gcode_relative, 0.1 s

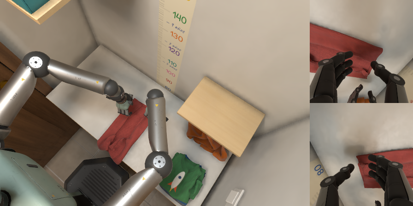R 656 -77 82, 10 6 -99, -99 5 -10, 34, tips 0 -27 145, 23 25 146, 0 25 147, -23 25 147. L 587 59 90, 13 -8 -99, 95 31 10, 44, tips 0 32 145, 23 -29 147, 0 -29 147, -23 -30 147. Base. Camera 372 -292 1176, 28 21 -94, 62 -78 1

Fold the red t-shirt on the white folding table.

T1 G91 G1 X0.1 Y-0.2 Z-2.9 A0.0 B0.5 C-0.1 S34.3
T2 G91 G1 X12.9 Y-0.2 Z-4.7 A0.4 B0.4 C-3.7 S35.8
T2 M100 (thumb) 0.0 5.6 1.9
T2 M100 (index) 0.0 -1.4 1.0
T2 M100 (middle) 0.0 -1.5 1.0
T2 M100 (ring) 0.0 -1.3 1.0
